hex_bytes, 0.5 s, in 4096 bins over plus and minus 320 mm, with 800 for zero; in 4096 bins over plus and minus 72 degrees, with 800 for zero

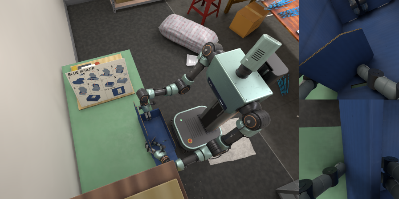R 2 1259 459, 13 96 -26, 33 -29 -90, 35, tips 0 -13 145, 12 39 147, -12 40 147. L 40 1255 244, -50 44 75, 83 49 27, 46, tips 0 20 141, 12 -48 146, -12 -37 146. Base. Camera 2038, 2 90 43, 100 -2 0

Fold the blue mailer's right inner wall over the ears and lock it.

8037E17F07F77F67FDFFF80089F79780075F7DA8007637DA80080080080080080084F800800800800800800800800800800800800
